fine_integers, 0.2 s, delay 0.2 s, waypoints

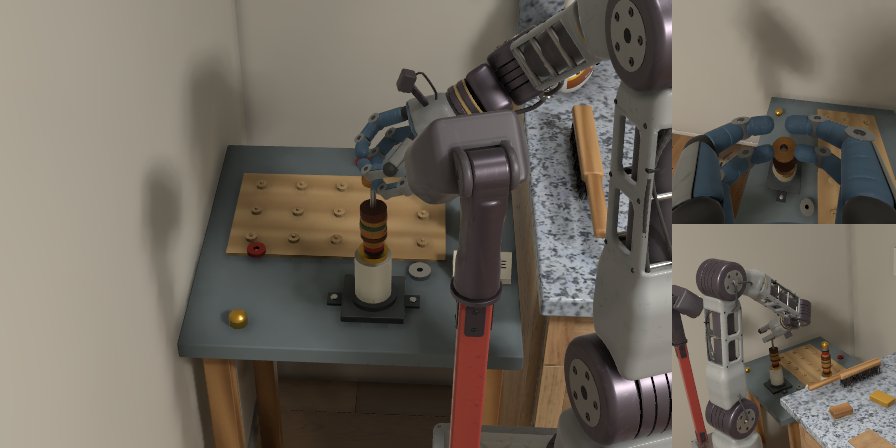R 614 323 232, -14 81 -57, 98 17 1, 10, tips 18 -17 128, 18 9 127, -18 19 131, -18 -19 132. Camera -563 249 1118, 77 7 -64, 8 -100 -2
61352,32251,23168,-14718,-17605,-7721,967,1847,-1666,12809,1842,901,12739,-1842,1853,13108,-1842,-1893,13155

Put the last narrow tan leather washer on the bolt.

61355,32246,22167,-14771,-17609,-7786,1020,1850,-1835,12949,1842,882,12691,-1842,879,12690,-1842,-903,12625
